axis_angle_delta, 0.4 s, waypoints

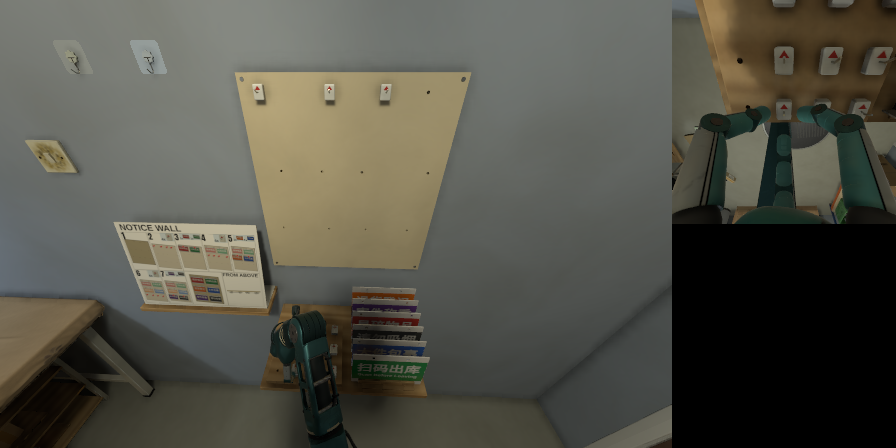R -61 417 48, 1 0 -100, 80 -59 1, 37, tips 0 -27 152, 23 13 152, -23 13 152. Base. Head 86 33. Camera 36 89 734, 6 84 -54, 100 -7 0

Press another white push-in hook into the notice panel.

position: 0.0 0.0 -0.8; rotation: 0.87 0.49 -0.10 0.3; gripper: 3.6; thumb: 0.0 0.0 0.0; index: 0.0 0.0 0.0; middle: 0.0 -0.1 0.0
base: 0.0 0.0 0.0
